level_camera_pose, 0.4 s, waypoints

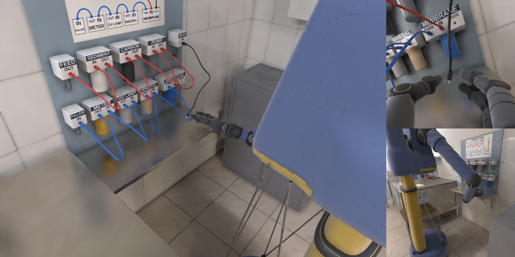R 54 813 1286, -84 -2 54, 49 40 77, 34, tips 0 -29 177, 15 28 178, -15 28 178. Base. Camera 1644, 3 57 82, 100 -4 0
R514703572416498554549540577034t500500500i500500500m500500500 B500500500

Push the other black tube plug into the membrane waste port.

R506703576416498554549540577025t500507498i500495499m500495499
